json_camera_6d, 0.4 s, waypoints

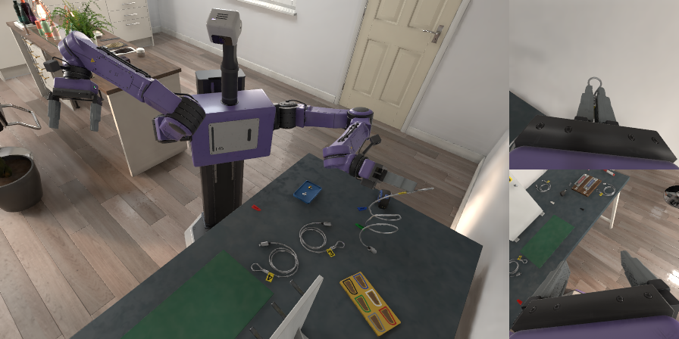R -494 -121 783, -6 100 0, -99 -6 -9, 94. L 404 43 744, 77 38 -51, -53 -8 -85, 10. Base. Camera 886, 6 -75 -66
{"right": {"position": [-0.494, -0.121, 0.783], "rotation": [0.093, 0.002, -0.996, -0.994, -0.060, -0.093], "gripper": 0.094}, "left": {"position": [0.404, 0.043, 0.744], "rotation": [0.366, -0.920, -0.142, -0.527, -0.080, -0.846], "gripper": 0.010}, "base": [0.000, 0.000, 0.000]}

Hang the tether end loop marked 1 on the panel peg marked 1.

{"right": {"position": [-0.494, -0.121, 0.783], "rotation": [0.093, 0.002, -0.996, -0.994, -0.059, -0.093], "gripper": 0.094}, "left": {"position": [0.239, 0.046, 0.725], "rotation": [0.394, -0.906, -0.153, -0.558, -0.104, -0.823], "gripper": 0.000}, "base": [0.000, 0.000, 0.000]}
